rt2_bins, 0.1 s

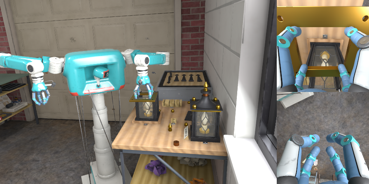R 318 -377 226, 0 0 -100, 40 -92 0, 22, tips 0 -18 123, 18 0 124, 0 18 124, -17 0 123. L 504 203 226, 1 1 -100, 24 -97 0, 102, tips 0 57 124, 57 0 124, 0 -57 124, -57 0 124. Base. Camera 1685 -244 645, -90 32 -30, 35 94 -6

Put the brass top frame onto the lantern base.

0 128 128 128 128 128 128 210 128 128 128 128 128 128 128 128 128 128 128 128 116 134 131 128 128 127 5 128 128 128 126 128 129 128 130 129 129 128 128 128 128 128
